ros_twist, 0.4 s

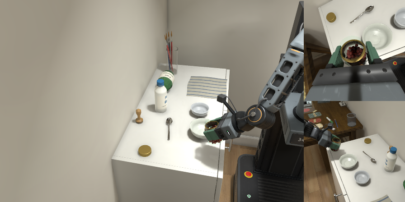R 318 -405 111, -20 -77 -61, -97 25 -1, 58. Camera 1096 -401 790, -78 -23 -58, -25 97 -4

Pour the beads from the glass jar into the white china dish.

twist: {linear: {x: -0.101, y: 0.058, z: 0.002}, angular: {x: 0.59, y: -0.19, z: -0.25}}
gripper: {position: 0.047}
